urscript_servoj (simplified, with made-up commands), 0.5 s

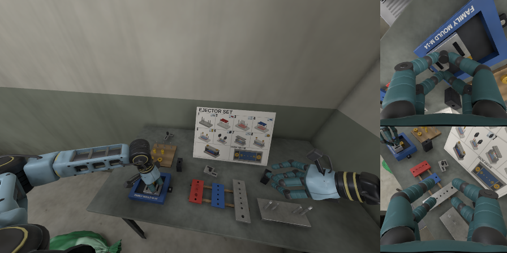R joints 2 52 10 135 -94 78 -109, 416 -183 251, 38 65 -66, 86 -52 -1, 26, tips 19 -21 131, 19 21 131, -19 21 131, -19 -21 131. L joints 56 72 -75 128 -109 81 114, 363 247 76, 2 -3 -100, 53 85 -2, 9, tips 19 12 129, 19 -12 130, -19 -4 130, -19 4 130. Torso joints 762. Base. Camera 136 23 624, 76 20 -62, 26 -97 0
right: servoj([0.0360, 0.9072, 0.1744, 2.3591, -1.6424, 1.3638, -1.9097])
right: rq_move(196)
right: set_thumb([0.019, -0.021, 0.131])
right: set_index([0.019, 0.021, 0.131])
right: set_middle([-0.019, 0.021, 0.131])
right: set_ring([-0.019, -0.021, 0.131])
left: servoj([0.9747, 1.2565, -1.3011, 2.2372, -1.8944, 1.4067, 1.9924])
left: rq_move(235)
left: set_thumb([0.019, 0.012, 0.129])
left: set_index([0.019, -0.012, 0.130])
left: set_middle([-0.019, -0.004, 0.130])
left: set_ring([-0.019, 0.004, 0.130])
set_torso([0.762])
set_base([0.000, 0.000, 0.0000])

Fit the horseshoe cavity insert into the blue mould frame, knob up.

right: servoj([0.0341, 0.9068, 0.1760, 2.3597, -1.6422, 1.3638, -1.9105])
right: rq_move(195)
right: set_thumb([0.019, -0.022, 0.131])
right: set_index([0.019, 0.022, 0.131])
right: set_middle([-0.019, 0.022, 0.131])
right: set_ring([-0.019, -0.022, 0.131])
left: servoj([0.9516, 1.2455, -1.3168, 2.2222, -1.9266, 1.3833, 1.9939])
left: rq_move(255)
left: set_thumb([0.019, -0.016, 0.112])
left: set_index([0.019, 0.030, 0.096])
left: set_middle([-0.019, 0.034, 0.093])
left: set_ring([-0.019, -0.034, 0.093])
